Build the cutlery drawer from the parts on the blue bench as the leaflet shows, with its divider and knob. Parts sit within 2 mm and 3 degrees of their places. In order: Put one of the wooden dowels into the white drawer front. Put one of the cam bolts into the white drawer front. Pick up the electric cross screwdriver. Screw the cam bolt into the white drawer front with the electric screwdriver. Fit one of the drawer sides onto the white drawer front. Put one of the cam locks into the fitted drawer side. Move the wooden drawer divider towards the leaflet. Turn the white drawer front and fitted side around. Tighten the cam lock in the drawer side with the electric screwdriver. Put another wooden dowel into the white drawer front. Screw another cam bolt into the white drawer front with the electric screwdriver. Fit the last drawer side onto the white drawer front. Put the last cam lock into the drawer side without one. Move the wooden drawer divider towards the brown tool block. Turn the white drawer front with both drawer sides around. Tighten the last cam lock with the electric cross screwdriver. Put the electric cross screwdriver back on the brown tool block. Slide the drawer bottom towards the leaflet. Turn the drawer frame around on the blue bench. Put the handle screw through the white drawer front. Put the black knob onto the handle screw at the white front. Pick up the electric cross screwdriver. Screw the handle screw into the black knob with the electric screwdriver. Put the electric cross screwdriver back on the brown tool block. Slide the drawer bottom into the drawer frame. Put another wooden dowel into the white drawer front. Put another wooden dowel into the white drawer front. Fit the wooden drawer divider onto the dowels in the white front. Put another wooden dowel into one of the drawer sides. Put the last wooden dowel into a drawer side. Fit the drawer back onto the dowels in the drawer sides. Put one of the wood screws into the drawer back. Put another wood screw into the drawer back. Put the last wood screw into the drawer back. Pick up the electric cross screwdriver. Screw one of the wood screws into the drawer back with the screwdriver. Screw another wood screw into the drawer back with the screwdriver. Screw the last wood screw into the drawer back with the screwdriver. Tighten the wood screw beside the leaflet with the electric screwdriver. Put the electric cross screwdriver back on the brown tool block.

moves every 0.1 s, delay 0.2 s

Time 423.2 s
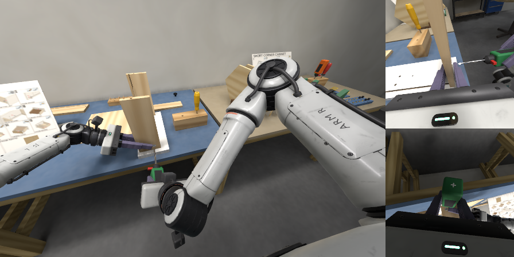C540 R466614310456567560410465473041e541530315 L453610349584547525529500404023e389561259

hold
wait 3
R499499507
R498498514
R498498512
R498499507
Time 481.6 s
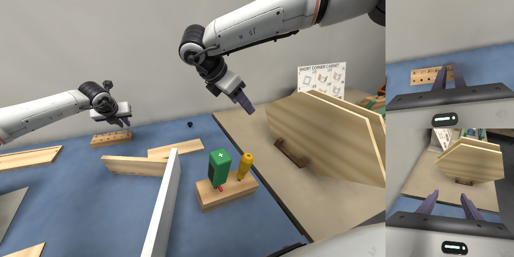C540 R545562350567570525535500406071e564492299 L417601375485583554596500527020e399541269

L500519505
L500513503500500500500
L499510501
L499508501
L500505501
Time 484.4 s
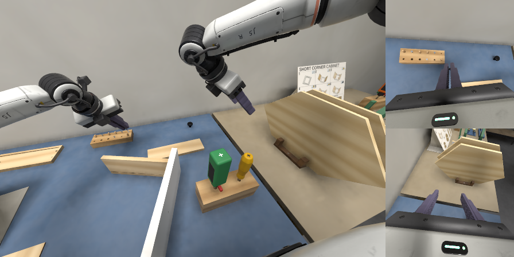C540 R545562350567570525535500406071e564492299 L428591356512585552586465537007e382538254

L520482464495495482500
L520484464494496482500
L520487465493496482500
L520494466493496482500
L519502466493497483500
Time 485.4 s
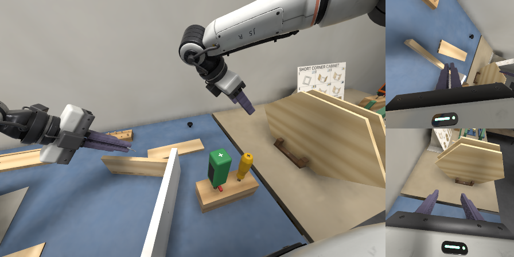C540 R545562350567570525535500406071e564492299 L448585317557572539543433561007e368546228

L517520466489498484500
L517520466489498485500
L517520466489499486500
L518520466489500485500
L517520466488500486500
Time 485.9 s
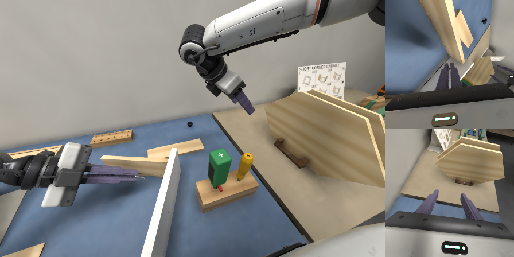C540 R545562350567570525535500406071e564492299 L458596298575560529521438575007e366553215

L514517470489500488500
L511513477492500491500
L507507487496500495500
L502502496
L500500500499500500500
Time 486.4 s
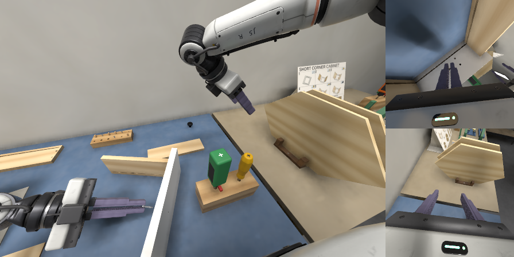C540 R545562350567570525535500406071e564492299 L466605283586546520507450586007e366558209

hold
hold
hold
hold
L507500500
L514500500e500499509
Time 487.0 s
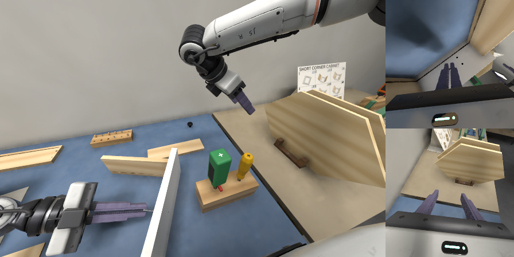C540 R545562350567570525535500406071e564492299 L466605283587546519507450587007e366558209

L513500500
L509500500
L507500499500500499500
L505500499
hold
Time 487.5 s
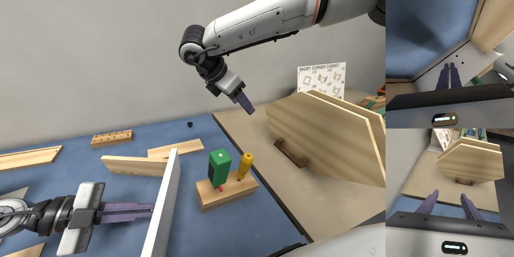C540 R545562350567570525535500406071e564492299 L471605283587546519507450587007e366558213

L501500500
hold
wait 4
L503500500
L506500500
L507499499
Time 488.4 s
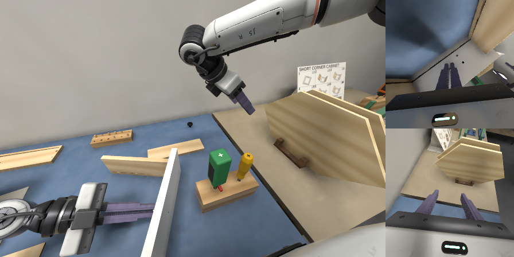C540 R545562350567570525535500406071e564492299 L472605282587545519507450587007e366559213

L506499499
hold
L502500500
hold
hold
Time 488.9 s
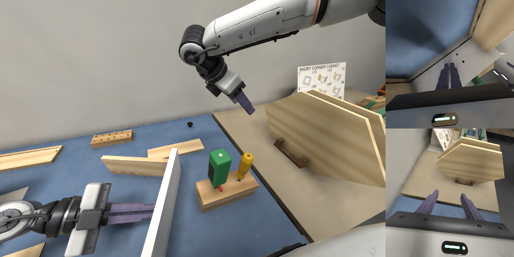C540 R545562350567570525535500406071e564492299 L475605282587546519507450587007e367559215

hold
hold
hold
L500500500500500500516
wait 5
R496504504502501502480 L496499500
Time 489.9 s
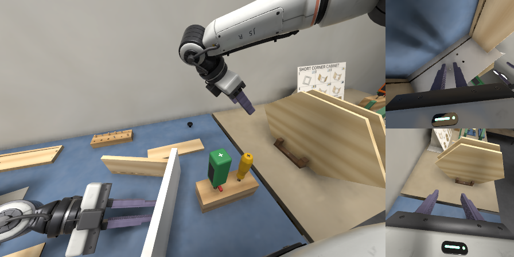C540 R545562350567570525535500406071e564492299 L475605282587545519507450587023e367559215

R489511510505503506500 L489498499
R482517515507504510500 L484497499
R478520519509505512500 L484497499
R477521521509505513500 L489498499
R477522521509505513500e500516511 L495499500
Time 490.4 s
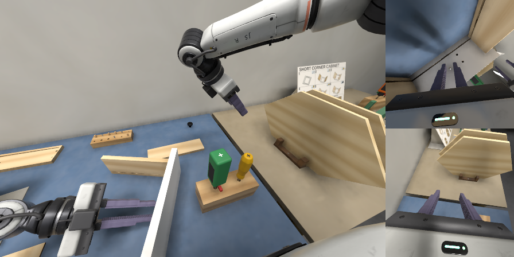C540 R540567355560575527530511405051e562496302 L470604282587545519507450586023e366558210

R477522520509505514500e502519513
R477522521509505514500e501518512
R476521521509506514500e501521512
R476521521508506514500e501521511
R477521521507506514500
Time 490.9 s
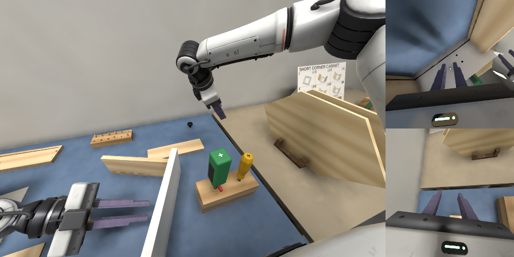C540 R527579366544582535514533407051e561506309 L468604282587545519507450586023e366557210

R477521520507506514500
R478520519507505513500
R481516516506505512500
R487510511507513513500
R494505505510527517500
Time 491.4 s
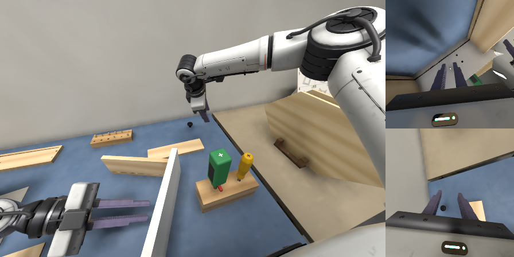C540 R515591377528586542493546411051e559514313 L468604282587545519507450587023e366557210

R499501501511538520500
R501500500511541521500
R500500500511542522500
R500500500512542522500
R496503503509533519500
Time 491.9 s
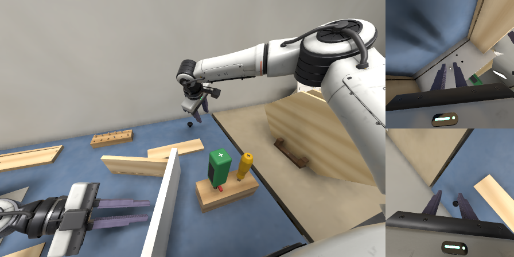C540 R512592379524587544431547445051e560516313 L468604282587545519507450587023e366557210

R489509508505518514500e496505502
R484515514503509512500
R480519517503506513500
R478520519504506514500
R477519519504506514500
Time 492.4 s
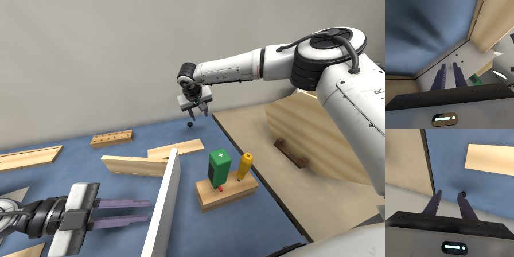C540 R508596383518588545405527485051e558519314 L468604282587545519507450586023e366557210

R478517518503506514500
R482514515503505512500
R489510510502503508500
R495504504
R498500501
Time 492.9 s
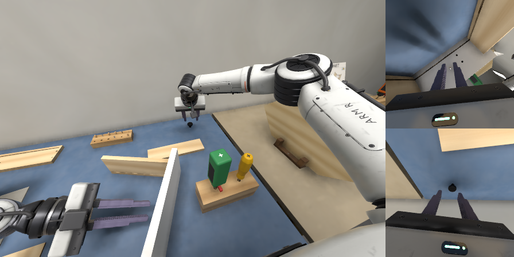C540 R496607393500587549400502498051e555530317 L468604282587545519507450587023e366557210

hold
hold
hold
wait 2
R501509503501500500500
R502517506
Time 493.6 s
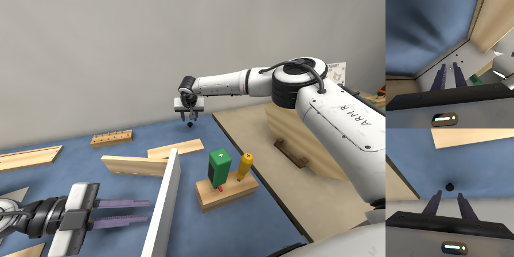C540 R495607394499587550400500498051e554530317 L468604282587545519507450587023e366557210

R501518505
R500514504
R501512502
R501510501
R500508501
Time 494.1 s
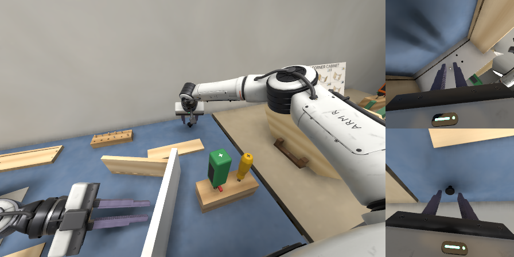C540 R496615396499586550400500498051e553535318 L468604282587545519507450587023e366557210

R500508501
hold
R500501500
R499500500500500500460
R500500500500500500460
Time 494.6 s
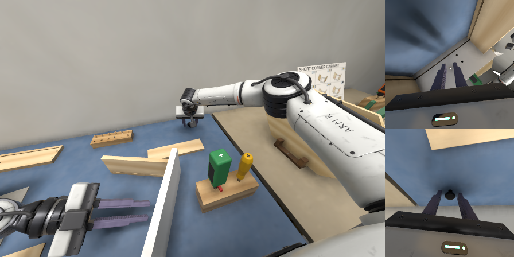C540 R496618396499586550400500498051e552537318 L468604282587545519507450587023e366557210

R500500500500500500460
R500500500
R500500500500500500460
R500500500500500500470
hold
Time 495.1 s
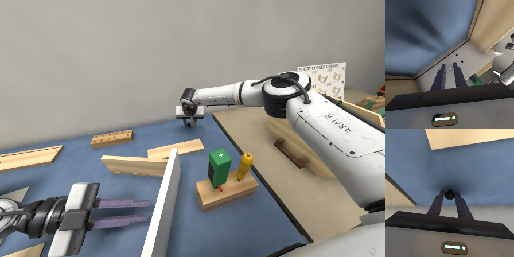C540 R496618396499586550400500498030e552537318 L468604282587545519507450587023e366557210

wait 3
R500494500 L493491498
R500487500 L486481496
R500484499 L480473493
R500485499 L476467492
R500480501 L473464492
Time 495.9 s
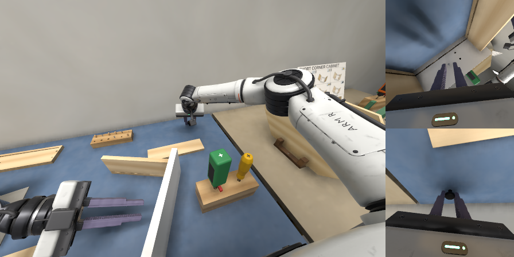C540 R496614396499586550400500498029e553534318 L463597280587546520507450587023e365553204

R500473501 L473463492
R500471500 L474463492
R500475499 L475466492
R500485500 L480473493
L486480495
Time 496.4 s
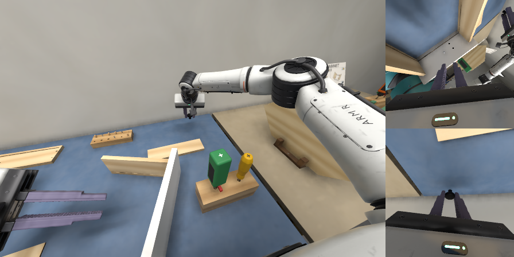C540 R496601396499586550400500498029e555528317 L448577276587546520507450586023e366545191

L493490498
L498497500
hold
hold
B499500500
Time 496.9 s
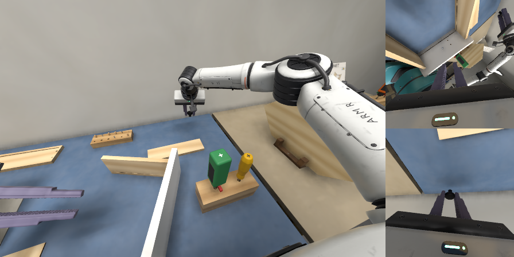C540 R496600396499586550400500498029e555528317 L444572274587545519507450587023e366543189

B492500500
B479500500
R500498498 B465500500
B453500500
B445500500
B441500500
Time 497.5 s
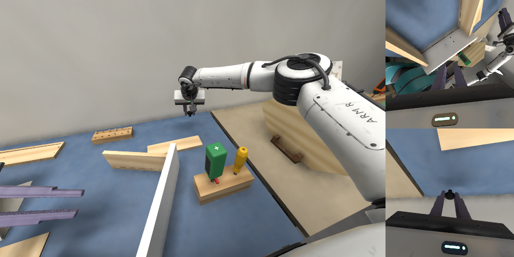C540 R496600396499587550400500498029e555528313 L444572274587545519507450587023e367543186

B443500500
B448500500
B457500499
B470500499
B484500500
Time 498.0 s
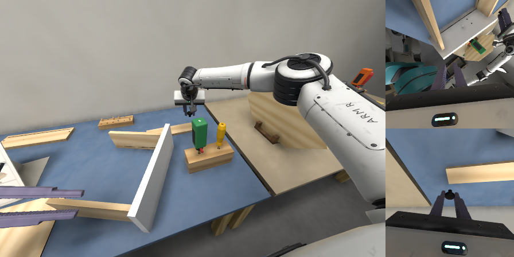C540 R496600396499586551400500498029e555528315 L444572274587545519507450586023e367543187

hold
hold
hold
hold
hold
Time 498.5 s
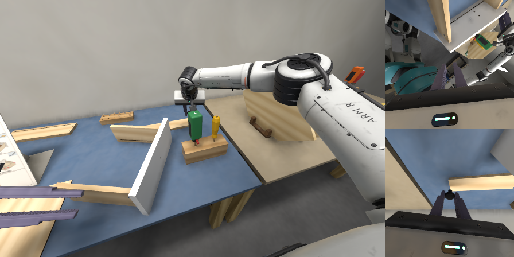C540 R496600396499586550400500498029e555528316 L444572274587545519507450587023e366543189

hold
hold
R509495503
R518490506
R527485508
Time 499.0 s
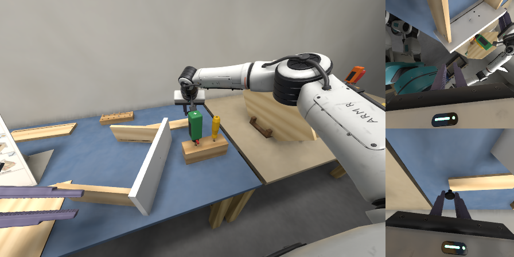C540 R497599397499586550400500498029e556527316 L444572274587545519507450587023e366543189

R533483510
R536482511
R534482511
R527485509
R519490506
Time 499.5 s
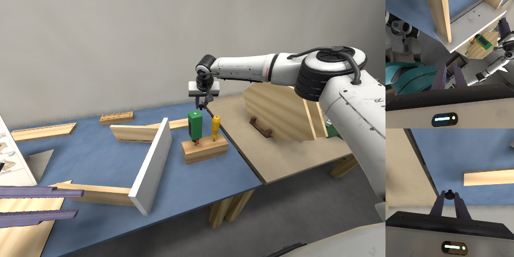C540 R515590402499586550400500498029e568524315 L444572274587545519507450587023e366543189

R510495503
hold
hold
hold
L509500511495497500540
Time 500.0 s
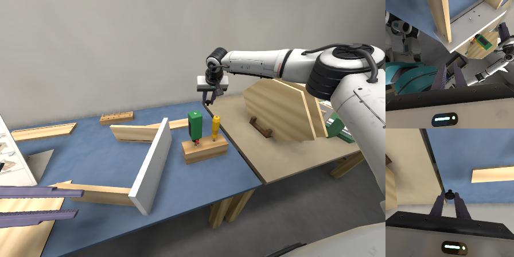C540 R520587404499586550400500498029e571524314 L444572274587545519507450587023e366543189

L518501523490494501540
L524502532487491501540
L527502536486490501540
L529502537485489501524
L529502537485488502500
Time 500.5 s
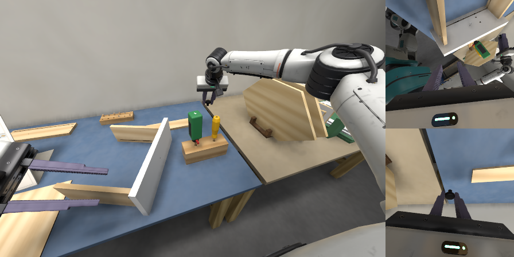C540 R520587404499586550400500498029e571524314 L454572287584550520497467594067e364548207

L529502537485488502500e509495553
L529501538486488501500e513491552
L528502538486487501500
L527502537486487501500
R500500500 L523502531489489501500
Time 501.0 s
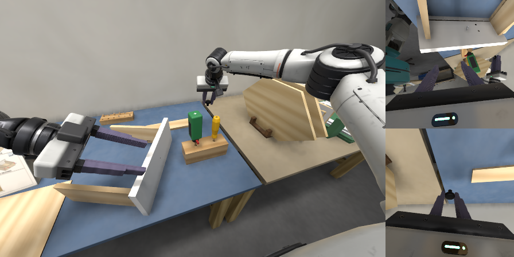C540 R520588403499586550400500499029e571524314 L471574307578559522477495597072e371546236

L518501524489489500500
L509501513479482495500
L503500504469473490500
L500500501464468489500e499487498
L499500500463468488500
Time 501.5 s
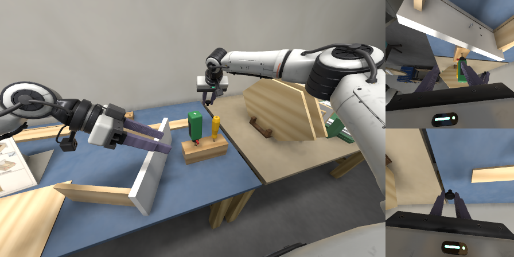C540 R520588404499586550400500498029e571524314 L479574318574563523449532580072e377542248

L500500500463468488500
L500500500462468488500e500485498
L500499500462468488500
L500500500463468488500
L500500500463468488500
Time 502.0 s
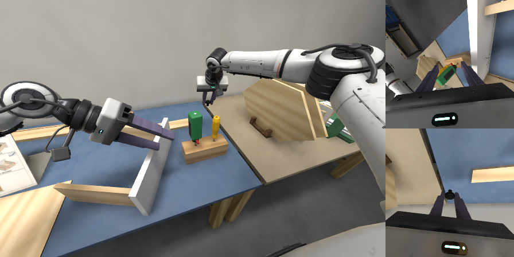C540 R520587404499586550400500498029e571524314 L479574318574563523436576499072e377534247

L500500500462468488500
L500500500462468488500
L500500500463468488500
L499500499463468488500e504481498
L501500501465470489500
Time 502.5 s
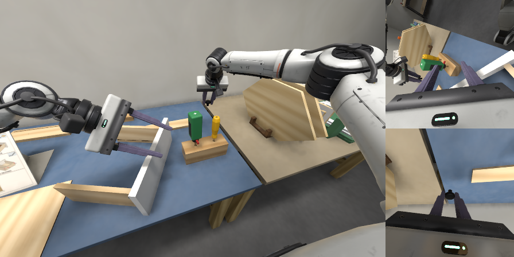C540 R520587404499586550400500498029e571524314 L479574318574563523479555419072e378527246

L507500509475479493500
L513501517487488498500
L519501524491490501500
L522501529490489501500
L524501531489489501500
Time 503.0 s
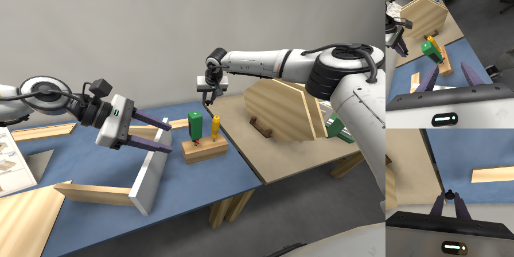C540 R520588404499586550400500498029e571524314 L484574324572565524517517403072e386518253

L523502530490489501500
L519502525492491500500
L514500518495493500500
L507500509497496500500
hold
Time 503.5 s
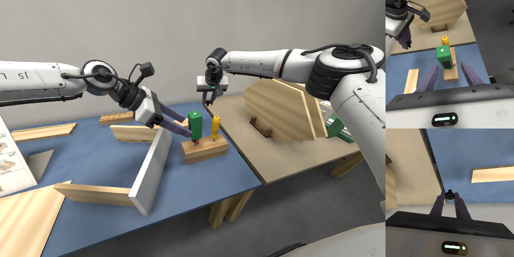C540 R520588404499586550400500498029e571524314 L495575338567570524534501406072e403514265

hold
L500500500
hold
L500500500
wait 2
L507509504
L515517507500501500500
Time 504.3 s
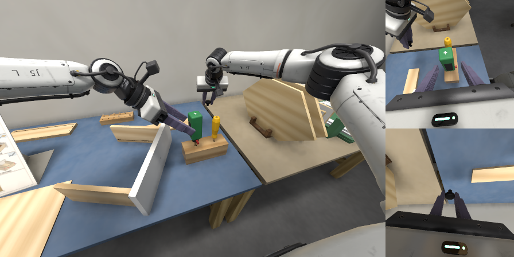C540 R520588404499586550400500498029e571524314 L496575339566571525535500406072e404513266

L519521508500502500500
L519520508
L514516506
L509510504
L504504502
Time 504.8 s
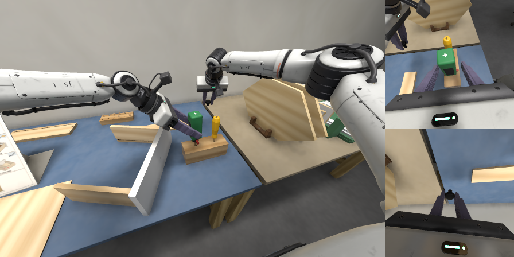C540 R520588404499586550400500498029e571524314 L503583342567571523533500406072e410518271

hold
hold
L500500500500500501460
L500500500500501501460
L500500500500501500460
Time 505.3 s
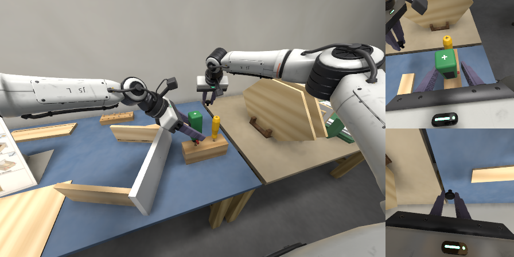C540 R520588404499586550400500498029e571524314 L506586343567571523533500406072e412520273

hold
L500500501500499500460
L500500500500499500460
L500500500500500500490
L500500500500500500490
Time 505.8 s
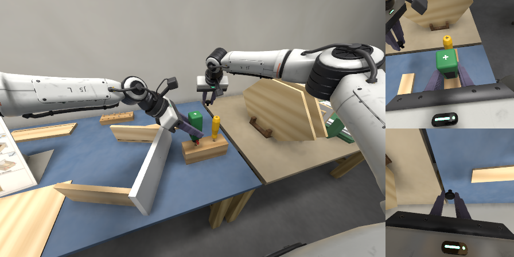C540 R520588404499586550400500498029e571524314 L506586343566571523533500406042e412520273

L500500500500500500490
hold
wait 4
L500487500
L500473500
L500463500
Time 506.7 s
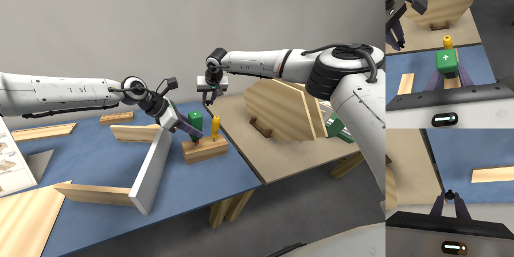C540 R520588403499586550400500498029e571524314 L506585343567571523533500406042e412519273

L500462500
L500465500
L500471500
L501483500
hold
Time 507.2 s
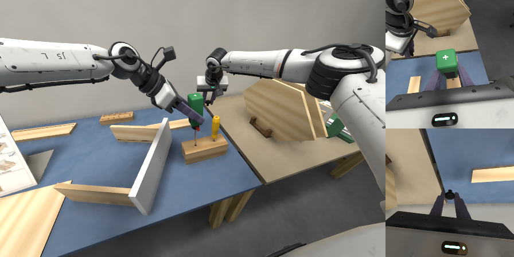C540 R520588404499586550400500498029e571524314 L505566343566571523533500406042e414511270

L500499500
hold
hold
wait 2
L492490498503503500500
R499499498500500501500 L483479497507507501500
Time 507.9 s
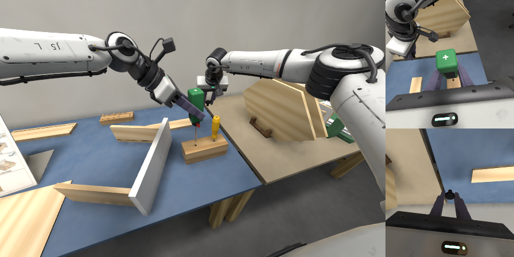C540 R520588404499586550400500498029e571524314 L506565343566571523533500406042e414510269

R494495488501502505500 L474469496510510502500
R488491477502504511500 L470465495511511503500
R484488469503505515500 L467465495512512503500
R482487465503505517500 L464471494512512502500
R481487464502505518500e529494487 L459482494512512502500
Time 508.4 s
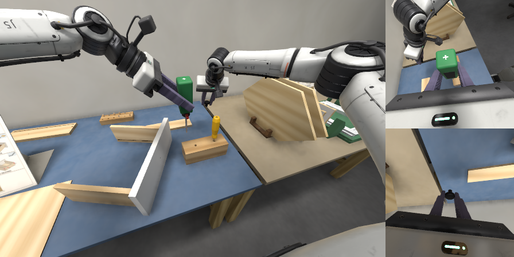C540 R516585397492584553401489502029e580521311 L494551342568570524518516403042e404508263

R480487463501505518500 L455492493513512503500
R480486463501505518500 L452497493513512503500
R481486464501505518500 L451499492512512503500
R482487464500505518500 L452499492512511503500
R482489464499504518500 L452500492512511503500
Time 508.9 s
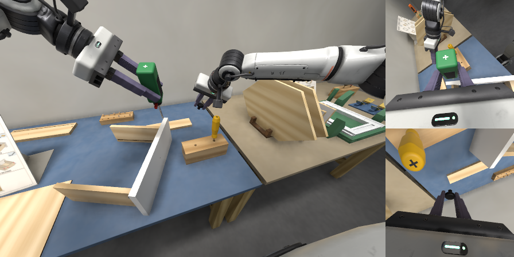C540 R506577377470575559411456511029e595520305 L469544338570567525494540409042e389514254

R482495465499504518500 L452499492513512503500
R483503466499504518500 L453499493512511503500
R483511467498503518500e512517497 L462499495510509502500
R484517468498502518500e509522499 L473499496510509503500
R484521469497502519500e508529500 L487499498520518507500
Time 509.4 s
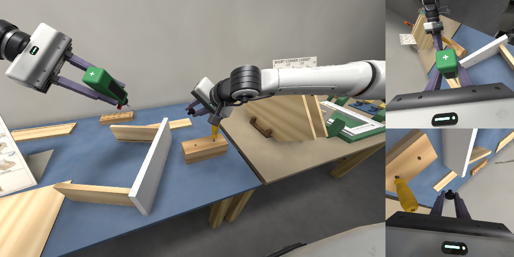C540 R496575357451562562432429517029e603527301 L443544335572565525474559424042e380521246

R485520470497501518500e505534500 L497500499530527511500
R489514477498500513500e505529499 L500500501525523509500
R493508486498500508500e503521500 L500499500516514506500
R495506491498500506500 L500499500512510504500
R496506491499500505500 L500498500511509504500
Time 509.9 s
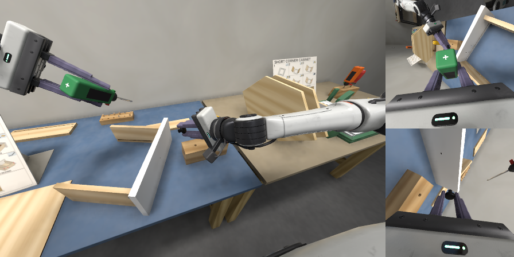C540 R488584343436548561456413522029e605542301 L438544334572564525445576465042e379524246

R495506490499500505500e501521498 L500500500510509504500
R493505489499500505500e502539495 L501500499510510504500
R495506490499500505500e502549489 L500499500511510503500
R494505490500499505500e500552485 L500498500511509503500
R494505491500499505500e498556480 L500499499510508503500
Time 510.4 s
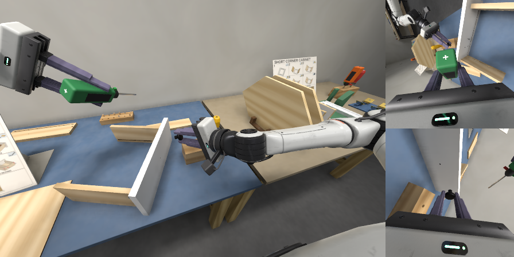C540 R485588337432543559465410525029e606558299 L438544334572565525435575493042e379526247

R498505494499501505500e496558474 L500499499509508503500
R497505493499500505500e492556469 L500499500509508504500
R497505492499500505500e488553466 L500499500509508504500
R499506494499501505500e486548464 L500500500509509503500
R498506493499501504500e485541465 L500500500509509503500
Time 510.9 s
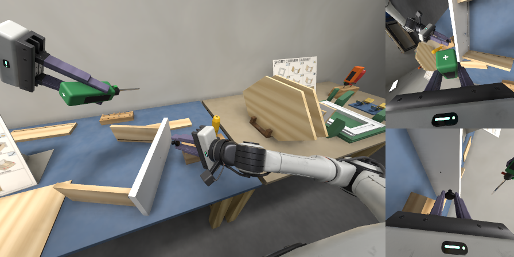C540 R482590333428538558472407526029e602588285 L438544334572565525431570517042e379527247

R497506492499501504500e483536464 L500499500510508503500
R494509486498500508500e478542447 L500498499517514506500
R490515477496500513500e475542429 L500499499526523510500
R489517475496500514500e480529429 L500499500532530512500
R490516476496499513500e488514442 L500499500536533513500
